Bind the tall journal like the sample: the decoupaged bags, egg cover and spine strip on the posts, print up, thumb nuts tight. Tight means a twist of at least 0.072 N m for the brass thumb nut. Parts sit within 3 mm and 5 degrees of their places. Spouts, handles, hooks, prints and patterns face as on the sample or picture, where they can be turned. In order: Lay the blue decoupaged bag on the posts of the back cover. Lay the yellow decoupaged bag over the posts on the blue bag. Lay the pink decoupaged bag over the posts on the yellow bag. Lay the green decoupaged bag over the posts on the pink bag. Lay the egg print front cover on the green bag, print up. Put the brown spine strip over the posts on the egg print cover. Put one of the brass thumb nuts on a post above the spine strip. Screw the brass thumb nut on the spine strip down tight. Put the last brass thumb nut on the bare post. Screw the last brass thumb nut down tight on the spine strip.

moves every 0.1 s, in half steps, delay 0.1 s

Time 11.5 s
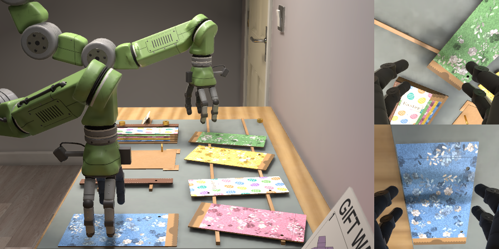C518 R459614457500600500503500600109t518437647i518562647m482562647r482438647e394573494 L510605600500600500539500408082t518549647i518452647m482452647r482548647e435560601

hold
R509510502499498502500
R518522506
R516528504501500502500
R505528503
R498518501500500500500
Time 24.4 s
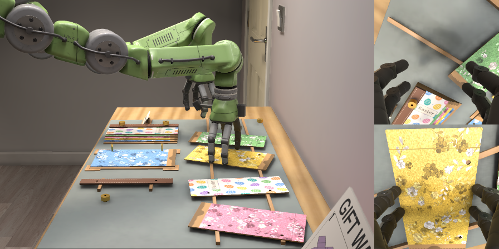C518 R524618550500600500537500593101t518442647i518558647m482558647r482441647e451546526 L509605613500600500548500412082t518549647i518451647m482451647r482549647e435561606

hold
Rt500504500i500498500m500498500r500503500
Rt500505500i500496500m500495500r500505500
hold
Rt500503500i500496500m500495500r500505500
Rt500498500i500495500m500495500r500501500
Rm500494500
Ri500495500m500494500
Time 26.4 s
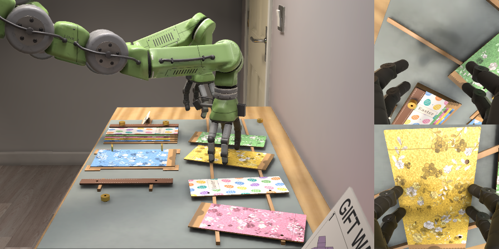C518 R524617550500600500537500593092t518444647i518553646m482553646r482443646e450546526 L510606613500600500548500412082t518549647i518451647m482452647r482549647e435561606

R466444497500496500500
R432458495500490500500
R401480495500484500500
R387494495500480500500
R384498494499480502500
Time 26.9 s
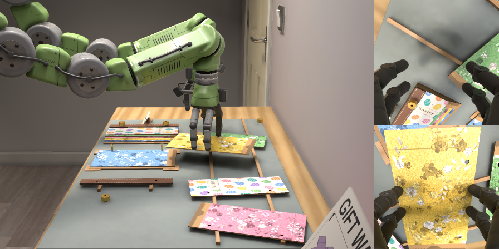C518 R509607550501600500529499596092t518444647i518553646m482553646r482443646e439559524 L510606613500600500548500412082t518549647i518451647m482451647r482549647e435561606

R385500496499480502500
R385502498499480502500
R385502496499478502500
R387502495499480504500
R393506495501482504500
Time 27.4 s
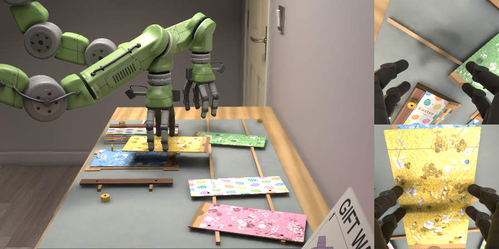C518 R479608548502600500511500599092t518444647i518553646m482553646r482443646e414572519 L510606613500600500548500412082t518549647i518451647m482451647r482549647e435561606

R403512495501486502500
R427518497499492502500
R453520496
R477514498
hold
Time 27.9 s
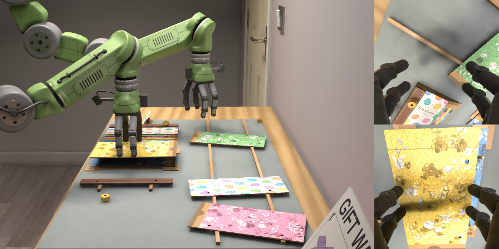C518 R460611547500600500503500600092t518445647i518553646m482553646r482443646e397576513 L510605613500600500548500412082t518549647i518451647m482451647r482549647e435561606

Re488460493
Re488460493
hold
hold
R499500511
R499500521
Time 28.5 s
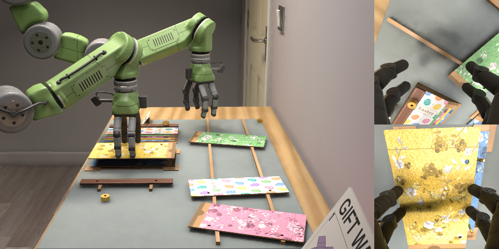C518 R460612548500600500503500600092t518445647i518553646m482553646r482443646e396576513 L510605613500600500548500412082t518549647i518451647m482451647r482549647e435561606

R499500527e509496512
R497500526e507492511
R497502519e504494507
R498506509e501498502 Le502500499
R498506501502500499500e500502500
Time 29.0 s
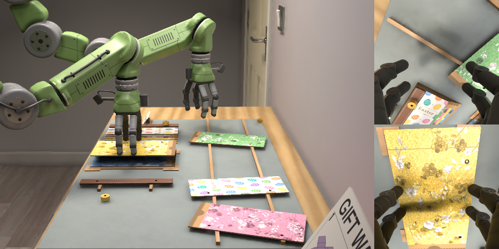C518 R460612554500600500503500600092t518445647i518553646m482553646r482443646e398575515 L510606613500600500548500412082t518549647i518451647m482451647r482549647e435561606

R498506499e499500498 Le502502499
hold
hold
hold
R498502499
R499506498
